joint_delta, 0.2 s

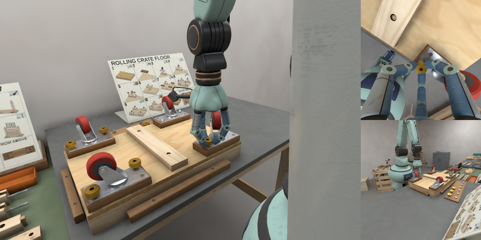R joints 8 11 144 3 18 71, 265 -41 97, 0 0 -100, 14 -99 0, 21, tips 0 -18 146, 17 8 147, -14 10 146. Torso joints 277. Base. Camera -81 286 352, 76 -53 -39, -59 -81 -5

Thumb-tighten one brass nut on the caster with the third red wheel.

R500499498500502506495t500499500i501500500m499501500 B500500500
